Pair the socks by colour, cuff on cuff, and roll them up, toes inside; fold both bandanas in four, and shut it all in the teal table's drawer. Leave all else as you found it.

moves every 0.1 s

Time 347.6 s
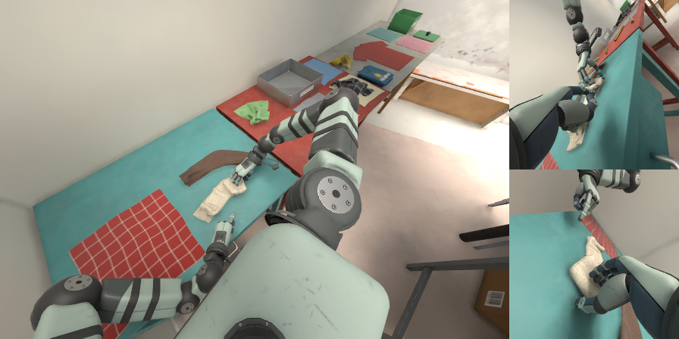C558 R487669338480597486421475443039t513513605i518565605m503565605r489566602e557575345 L475666289502593537495537407000t527435580i525407602m505466553r492468549e412603238 E448558

R498500497498500503500i500495500m500495500
R498500497498499504500t500505500i500495500m500495500r500495500
R498499497498499504500t500504500i500495500m500495500r500495500
R499499497497500505500t500504500i500495500m500495500r500495500
R498500498496501506500t500505500i500495500m500495500r500495500
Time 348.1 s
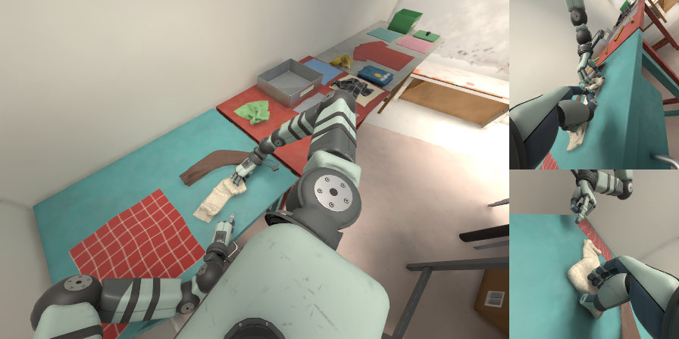C558 R485669337472594481424466445025t513520605i517558605m503557605r489558602e556576346 L475666289502593537495537407000t527435580i525407602m505466553r492468549e412603238 E448558

R499500498495500506500t500505500i500495500m500494500r500495500
R499500497494500507500t500505500i500495500m500494500r500495500
R499501497494500509500t500505500i500494500m500494500r500495500
R500501498496500506500t500505500i500494500m500494500r500495500
R500500498498500503500t500505500i500494500m500494500r500495500
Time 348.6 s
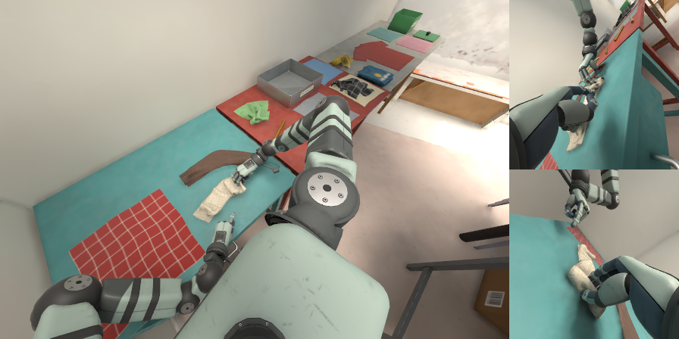C558 R484669336462588473429453448012t513527605i518551606m503550606r489552602e554581346 L475666289502593537495537407000t527435580i525407602m505466553r492468549e412603238 E448558

Rt500505500i500494500m500494500r500495500
Rt500506499i500493499m501493499r500495500
Rt500507499i500492499m501493499r500495500
Ri500492499m500492499r500495500
Rt500503499i500492498r500495500
